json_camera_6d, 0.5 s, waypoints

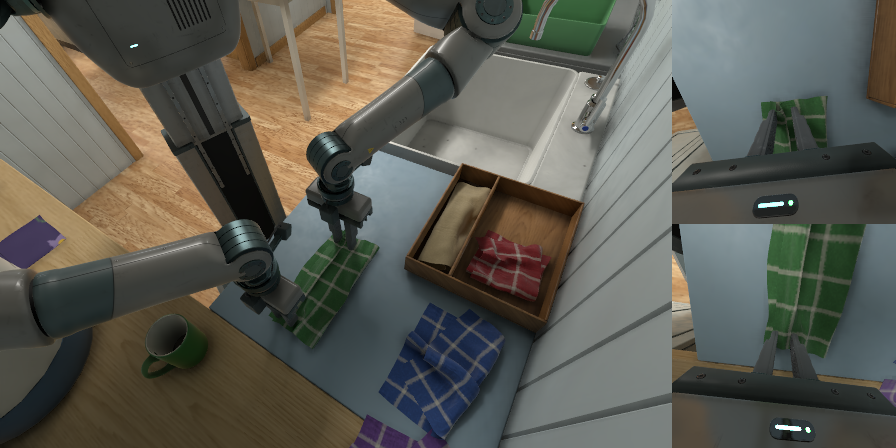R -104 188 691, 11 58 81, 83 39 -40, 23. L 21 38 783, 11 58 80, 83 39 -40, 28. Base. Camera 669, -11 -58 -81
{"right": {"position": [-0.104, 0.188, 0.691], "rotation": [0.548, -0.714, 0.435, 0.828, 0.393, -0.399], "gripper": 0.023}, "left": {"position": [0.021, 0.038, 0.783], "rotation": [0.551, -0.709, 0.441, 0.828, 0.394, -0.399], "gripper": 0.028}, "base": [0.000, 0.000, 0.000]}

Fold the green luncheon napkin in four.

{"right": {"position": [-0.108, 0.186, 0.694], "rotation": [0.550, -0.713, 0.435, 0.827, 0.395, -0.400], "gripper": 0.034}, "left": {"position": [0.017, 0.037, 0.788], "rotation": [0.551, -0.708, 0.441, 0.827, 0.397, -0.398], "gripper": 0.043}, "base": [0.000, 0.000, 0.000]}
